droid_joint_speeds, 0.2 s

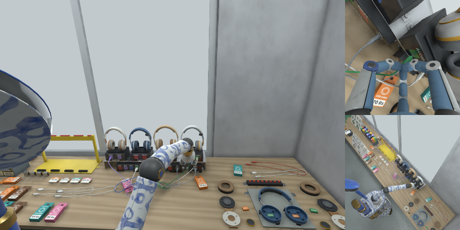R joints 26 37 1 68 17 43 29, 704 -247 99, 57 -4 -82, 35 -89 29, 1, tips 0 -9 134, 6 3 130, -7 6 135. Torso joints 326. Base. Camera -312 -239 784, 94 8 -33, 7 -100 -4

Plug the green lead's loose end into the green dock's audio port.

[-0.02, 0.00, -0.01, -0.03, -0.01, 0.02, 0.02, 1.00, 0.000, 0.020, -0.016, -0.026, -0.016, -0.026, 0.030, -0.016, -0.027, 0.000, 0.000, 0.000, 0.00]
